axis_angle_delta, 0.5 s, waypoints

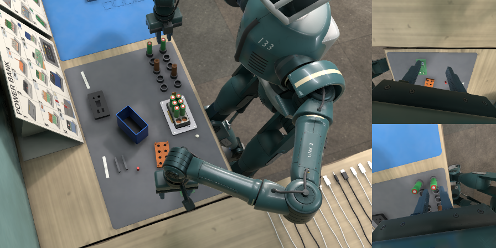R 294 -260 82, -1 -1 -100, -100 0 1, 26. L 457 296 137, 0 1 -100, 98 -22 0, 62. Base. Camera 662 723 1432, -21 -42 -88, -93 35 6

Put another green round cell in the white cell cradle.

right position: -0.1 -0.1 -1.2; rotation: 0.80 -0.36 -0.47 0.1
left position: 0.0 0.0 0.0
